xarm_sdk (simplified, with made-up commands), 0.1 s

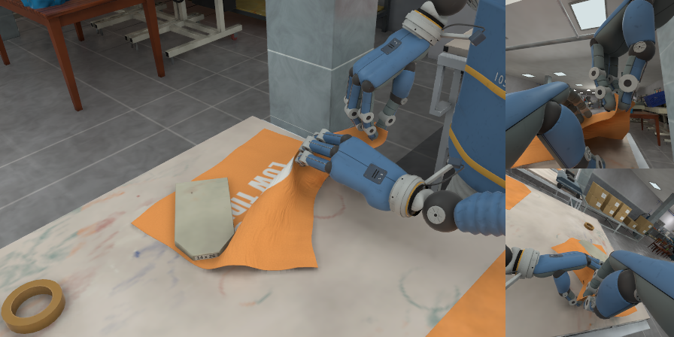R 555 135 155, 0 0 -100, 100 4 0, 0, tips 28 72 197, 37 93 200, 7 89 198, -22 84 193. L 656 118 69, 14 -83 -54, -70 30 -65, 101, tips 26 -11 198, 38 -138 199, 7 -138 199, -22 -138 194. Camera 1019 1027 737, -14 -81 -58, -98 21 -6
right.set_servo_cartesian([555.2, 134.5, 155.4, 179.8, 0.2, 92.2])
right.set_gripper_position(0)
right.move_thumb(27.8, 72.4, 196.5)
right.move_index(36.7, 93.4, 200.2)
right.move_middle(6.8, 88.6, 198.2)
right.move_ring(-21.8, 83.5, 192.8)
left.set_servo_cartesian([656.3, 117.9, 68.7, -129.7, -33.0, -146.1])
left.set_gripper_position(556)
left.move_thumb(26.4, -11.5, 197.7)
left.move_index(37.6, -138.1, 199.5)
left.move_middle(7.3, -137.7, 199.4)
left.move_ring(-21.9, -138.2, 193.7)

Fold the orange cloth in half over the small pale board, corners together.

right.set_servo_cartesian([554.9, 134.5, 155.5, 179.9, 0.2, 92.2])
right.move_thumb(29.6, 96.2, 186.6)
right.move_index(36.1, 75.3, 194.0)
right.move_middle(7.3, 83.0, 195.6)
right.move_ring(-21.8, 83.4, 192.7)
left.set_servo_cartesian([672.9, 106.7, 72.9, -128.7, -30.7, -144.1])
left.set_gripper_position(557)
left.move_thumb(26.3, -11.9, 197.7)
left.move_index(37.5, -138.0, 200.5)
left.move_middle(7.3, -137.9, 199.5)
left.move_ring(-21.8, -138.4, 193.7)
